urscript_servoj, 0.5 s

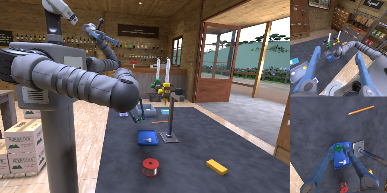R joints 78 13 -88 119 97 -115 -140, 425 61 87, 35 11 -93, 91 18 36, 30. L joints 77 67 26 143 -91 119 17, 210 236 518, 70 -63 -33, -63 -76 12, 124. Camera 473 -747 400, -2 97 -22, 100 3 4
servoj([1.3699, 0.2318, -1.5276, 2.0802, 1.6920, -2.0084, -2.4458]) # right
rq_move(194) # right
servoj([1.3505, 1.1627, 0.4556, 2.5040, -1.5968, 2.0777, 0.2887]) # left
rq_move(0) # left

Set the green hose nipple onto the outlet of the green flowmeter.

servoj([1.2879, 0.2838, -1.4843, 2.2374, 1.4337, -1.9567, -2.0706]) # right
rq_move(229) # right
servoj([1.3514, 1.1636, 0.4545, 2.5041, -1.5966, 2.0773, 0.2890]) # left
